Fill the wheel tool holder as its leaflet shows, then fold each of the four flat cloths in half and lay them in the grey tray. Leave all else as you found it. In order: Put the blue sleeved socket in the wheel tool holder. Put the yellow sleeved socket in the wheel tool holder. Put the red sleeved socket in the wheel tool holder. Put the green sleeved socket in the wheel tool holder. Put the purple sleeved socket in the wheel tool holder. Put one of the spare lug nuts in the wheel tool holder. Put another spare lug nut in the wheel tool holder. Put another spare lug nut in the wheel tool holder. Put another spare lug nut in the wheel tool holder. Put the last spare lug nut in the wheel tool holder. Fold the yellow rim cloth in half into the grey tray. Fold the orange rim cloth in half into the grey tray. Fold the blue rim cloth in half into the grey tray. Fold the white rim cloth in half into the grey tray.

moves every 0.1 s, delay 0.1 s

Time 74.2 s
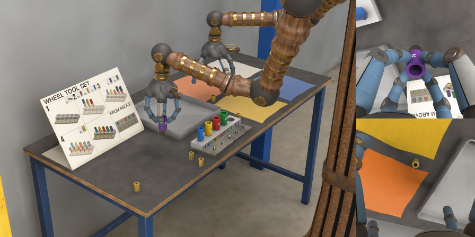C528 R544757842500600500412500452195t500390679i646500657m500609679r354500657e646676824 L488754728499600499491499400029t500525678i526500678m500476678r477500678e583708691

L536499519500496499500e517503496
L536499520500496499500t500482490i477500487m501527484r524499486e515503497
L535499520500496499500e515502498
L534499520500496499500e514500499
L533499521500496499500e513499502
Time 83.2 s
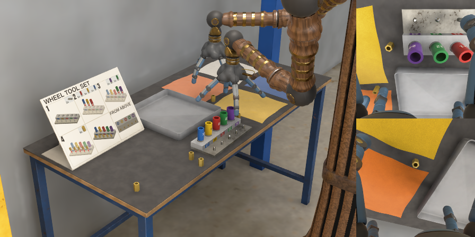C528 R544757842500600500412500452195t500390679i646500657m500609679r354500657e646676824 L559758778500600500514500401195t500610679i645500658m500391679r354500657e615707691

R500500498t500512500m500488500 L497499494500501500500m500512500
R500501498t500510500m500489500 L495499491t500492500m500511500
R500501498t500507500m500489500 L494499488500502500500t500495500m500511500
R501501499t500505500m500489500 L492499486500503500500t500496500m500511500
R501502499t500505500m500489500 L490500483500503500500t500495500m500511500
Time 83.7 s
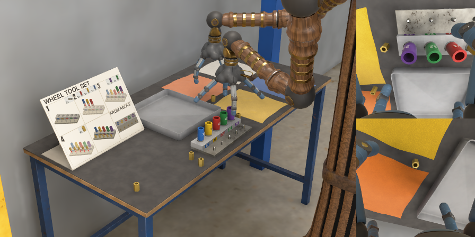C528 R544758842500600500412500452168t500406679i646500657m500593679r354500657e646676824 L557758774500600500511500401166t500593679i646500658m500407679r354500657e613708689

R500503499t500506500m500489500 L490500482500503500500t500494500m500511500
R500503498t500507500m500489500 L490499483500503500500t500493500m500511500
R500502498t500508500m500489500 L489500483500502500500t500492500m500511500
R500502499t500508500m500489500 L490500483500503500500t500492500m500511500
R500502499t500508500m500489500 L490499482500503500500t500492500m500511500
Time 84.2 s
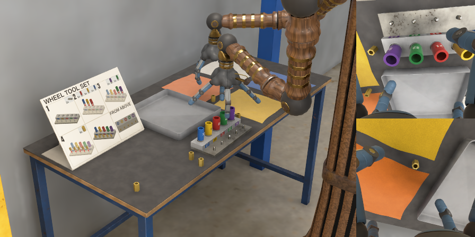C528 R544760842500600500412500452140t500416679i646500657m500576679r354500657e645677823 L551758765500600500506500400139t500583679i646500658m500424679r354500657e609712682

R501502498t500508500m500488500 L490499483500503500500t500492500m500512500
R501502498t500508500m500488500e498498501 L490500483500503500500t500492500m500512500e495502494
R500502499t500508500m500488500e497497501 L490500482500503500500t500492500m500512500
R500502500t500509500m500487500 L490499482500503500500t500491500m500512500
R500503498t500511500m500487500 L490500483500502500500t500489500m500513500
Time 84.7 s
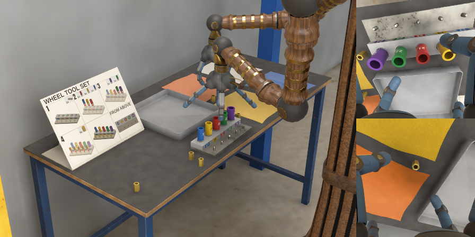C528 R544762842500600500412500452109t500429679i646500657m500558679r354500657e645676823 L545758756500600500499500400109t500570679i646500658m500442679r354500657e605714674

R500503498t500512500m500487500 L489500483500502499500t500488500m500513500
R501502498t500512500m500487500 L490499482500503500500t500488500m500513500
R501502499t500513500m500487500 L490499482500503500500t500487500m500513500
R500502499t500513499m500487499 L490500483500503500500t500487500m500513500
R500502499t500513499m500486499 L490500483500503500500t500487499m500513499
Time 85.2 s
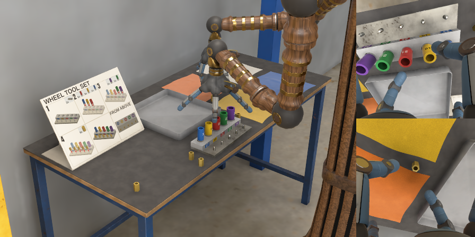C528 R544764842500600500412500452070t500449679i646500657m500538680r354500657e645677822 L539758747500600500494500400070t500551679i646500658m500461679r354500657e599716666

R500502499t500513500m500494500 L490500482500503500500t500487499m500507499
R500503499t500511500m500495500 L490499482500503500500t500487500m500506500
R500503498t500511500m500497500 L490500482500503500500t500489500
R501502498t500503500m500498499 L490500483500503500500t500499500m500503499
R501502499t500506497i497500503m500488495r503500503 L490499483500503499500t500494497i498500502m500512495r504500503
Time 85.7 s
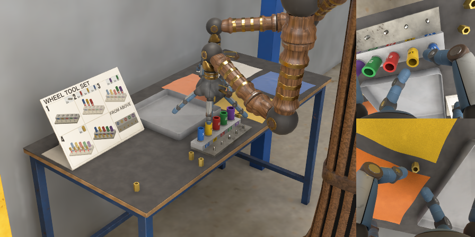C528 R543766842500600500412500452041t500467679i646500657m500528679r354500657e644678822 L534758738499600500488500401039t500531679i646500658m500472679r354500657e593718658

R500502499t500502500i500500501m500499500r500500501 L490499482500502500500t500495500i500500499m500501500r499500500
R500502499t500503501 L490500483500502500500t500494498i499500501m500506497r501500501
R500502499 L490500482500503500500t500490496i496500503m500513493r505500504
R500502499t500502499m500498499 L490500482500503500500t500502501i503500497m500497501r499500499
R501502498t500510494i498500502m500485492r502500502 L490500482500503500500t500499500i501500499m500501500r501500501e491499488
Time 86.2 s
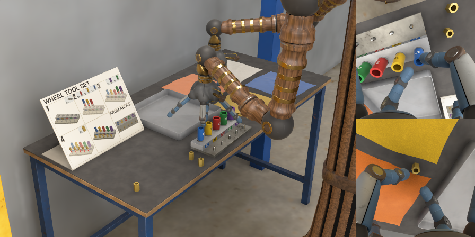C528 R543768842500600500412500452035t500471679i645500659m500526679r355500659e644678821 L528758729500600500483500401018t500522675i642500661m500485673r358500661e588718650

R501502498t500502500i501500499m500501500r499500499 L490500483500503500500t500504503i504500497m500489505r496500497
R500502499 L490500483500503500500
R500503499i502500498r498500498 L490500482500503500500
R500503499i502500498m500504502 L491499483501503500500
R500502499i503500497r497500497 L490499483500503500500
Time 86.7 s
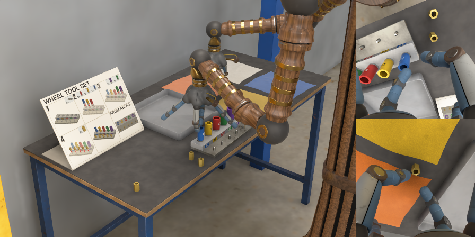C528 R543770842500600500412500452033t500473679i644500660m500525678r356500660e643678821 L522758721500600500477500403032t500526678i645500659m500474678r354500658e582717641

R501502498 L490499483500503500500
R501502499 L490500482500503500500e493498489
R501502499 L490501483500503500500e492498488
R501502499 L491503484
R501503499 L494506488500502500500
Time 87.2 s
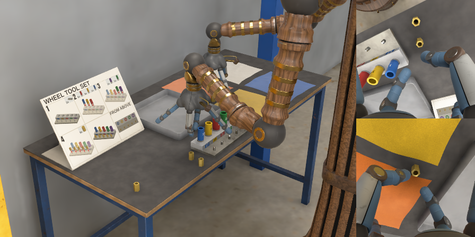C528 R543771842500600500412500452034t500473679i644500660m500526679r356500660e643679820 L516759712500600500471500404033t500527679i645500659m500474678r354500658e578716633

R501502499 L497508492500502500500
L499507496500502500500
R501500499501500501500 L500505498
L501503499
R501500499500500500500
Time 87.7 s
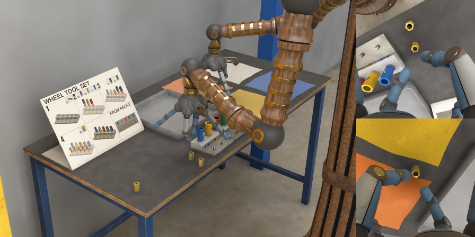C528 R543773842500600500412500452034t500473679i644500660m500526679r356500660e643679820 L514762709500600500469500405033t500527679i645500659m500474678r354500658e576715628

R500499499
hold
hold
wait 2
L502500500
hold
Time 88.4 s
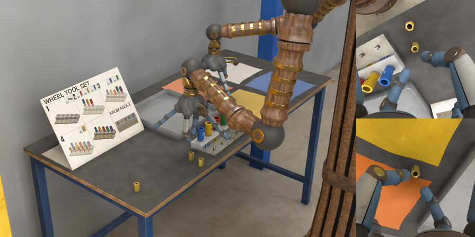C528 R543773842500600500412500452034t500473679i644500660m500526679r356500660e643679820 L514763709500600500469500405033t500527679i645500659m500474678r354500658e576715628

hold
hold
R501500499 L500502498
R501502499 L500505498
R501504499 L501508499
R501505500 L501511499
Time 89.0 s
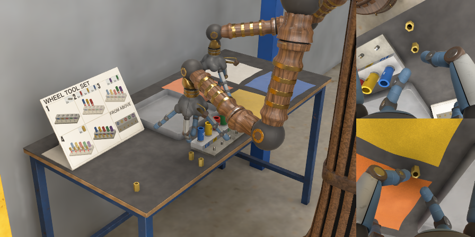C528 R543773842500600500412500452034t500473679i644500660m500526679r356500660e643680819 L515764709500600500469500405033t500527679i645500659m500474678r354500658e576715628

R502507500 L501515499
R502509499 L501518499501500500500
R502509499 L501518499
R501508500 L500518499
R501508500 L501518499
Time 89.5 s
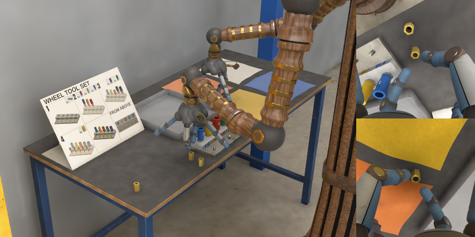C528 R544778842500600500412500452034t500473679i644500660m500526679r356500660e642681818 L515773709500600500469500405033t500527679i645500659m500474678r354500658e576715626

R501509499 L501518499
R500508498 L501515499
R500506499 L501512499e498500500
R501504500 L501509499500501500500
R501502499 L501506499
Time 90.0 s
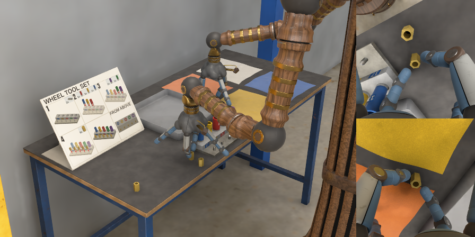C528 R544783842500600500412500452034t500473679i644500660m500526679r356500660e640682816 L515782709500600500469500405033t500527679i645500659m500474678r354500658e576715625

hold
L501500499
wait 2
Rt500503500i502500498m500497500r498500498 Lt500498500m500502500
Rt500505500m500495500 Lt500496500m500504500
Rt500505500m500495500 Lt500496500
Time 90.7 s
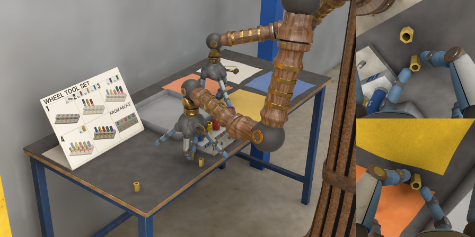C528 R544784842500600500412500452033t500474679i643500660m500526679r357500660e640682816 L515784709500600500468500405032t500526679i645500659m500474678r354500658e576715624

Rt500505500i503500497m500495500r497500497 Lt500496500m500504500
Rt500505500m500495500 Lt500496500m500504500
Rt500505500m500495500 Lt500496500m500504500
Rt500500499m500494500 Lt500496500m500504500
R501500499t500503498m500495497 Lt500501500m500505500
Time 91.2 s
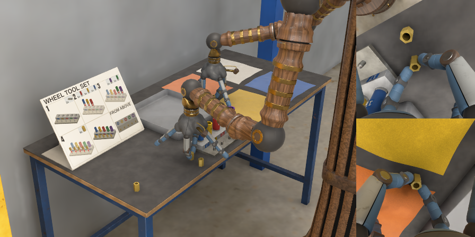C528 R544784842500600500412500452019t500481679i642500661m500520679r358500661e640682816 L515784709500600500468500405021t500520679i645500659m500479679r354500658e576715624

Rt500508496i500500499m500489493r500500499 Lt500496498i500500499m500506497r501500501
Rt500513493i496500503m500484489r504500503 Lt500492495i497500503m500512493r504500504
Rt500513493i493500505r507500505 Lt500487493i493500506m500516490r509500507
Rt500510495i494500504m500487493r506500504 Li492500506r509500507
Rt500505498i497500502m500493497r503500502 Lt500489494i491500506m499514492r508500506
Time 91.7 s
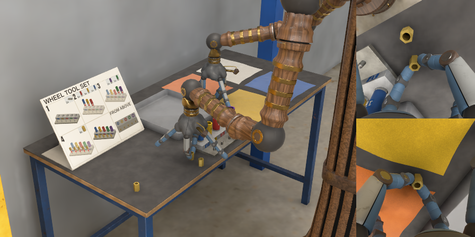C528 R544784842500600500412500452014t500483678i634500667m500516678r366500667e640682816 L515784709500600500468500405015t500518678i641500662m501483678r358500661e576715624

Rt500504498m500494498 Li493500505r508500506
Ri503500498m500494497r497500498 Li492500505r508500505
R501498499 Li492500505r508500505
R501493499e498495504 Li493500504r508500505
R501488500 Li494500503r508500505
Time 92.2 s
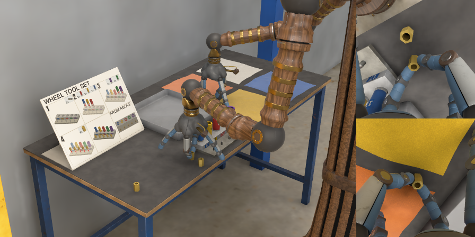C528 R544784842500600500412500452015t500482678i627500672m500517678r373500672e640682816 L515784709500600500468500405014t500517678i627500672m500483678r371500671e576715624

R501481500 Li495500503r507500504
R501476499500499500500 Li495500502
R500469499500498500500t500505497m500492496
R502465498t500507496i502500498m500491495r498500498
R506466491499499500500t500508496m500489494 Li497500501r502500501
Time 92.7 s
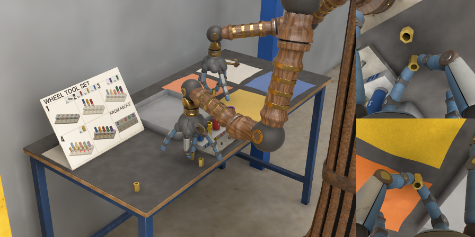C528 R544773843500600501413500451015t500482678i628500672m500517678r373500672e644680820 L515784709500600500468500405014t500517678i619500676m500483678r380500676e576715624

R510472483499498500500t500509496m500487493e513497507
R515483475t500510495i504500497m500486492r496500497e516502502
R519493470500499499500t500511494i505500497m500484491e518509496
R520498467e518512493
R520499467499498499500
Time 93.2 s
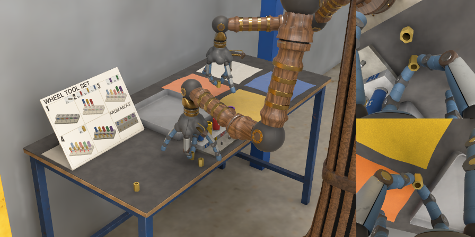C528 R550761833499600501414500449014t500483678i624500674m500517678r377500675e654681821 L515784709500600500468500405014t500517678i616500677m500483678r381500676e576715624

R520500468
R520501468
R520500468500499500500
R520499468500498500500
R520499468499498499500e514507493
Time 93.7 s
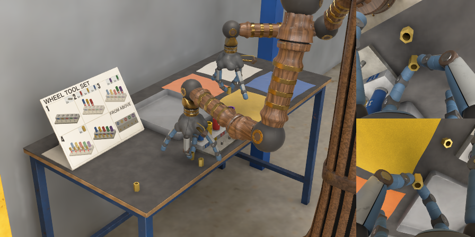C528 R561761815499600501415500447014t500483678i629500671m500517678r377500675e666688816 L515784709500600500468500405014t500517678i616500677m500483678r381500676e576715625

R520500468499498499500m500490494r494500496
R520500468m500494497
R520500468500499499500t500493505i517500486m500509506r477500483
R519500467500498499500t500496505m500506506
R517500467t500498504m500504505
